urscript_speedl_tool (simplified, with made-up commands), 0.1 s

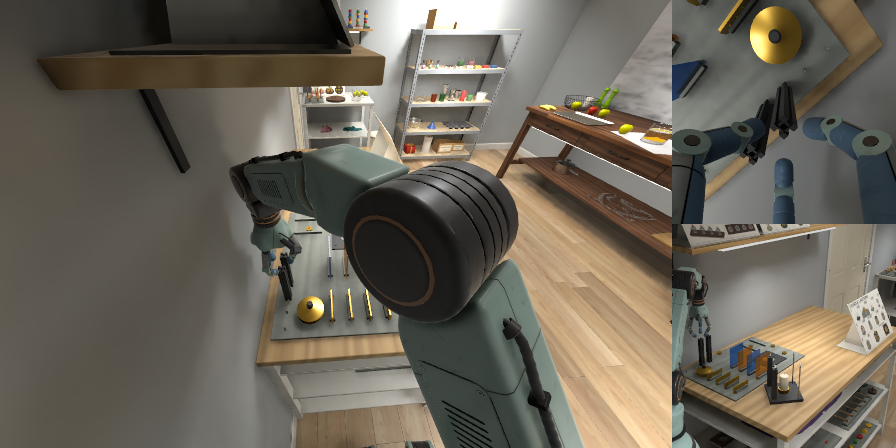R -152 471 381, 0 100 1, -95 1 -31, 39, tips 0 -27 146, 24 13 147, -24 14 147. Base. Head -5 41. Camera 657, 0 66 75, 100 0 0

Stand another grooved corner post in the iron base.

speedl(in_tool([0.005, 0.000, 0.018, 0.00, 0.00, 0.00]), a=5)
rq_move(185)
set_thumb([0.000, 0.000, 0.000])
set_index([0.000, 0.000, 0.000])
set_middle([0.000, 0.000, 0.000])
set_base([0.000, 0.000, 0.00])
set_head([0.00, 0.00])
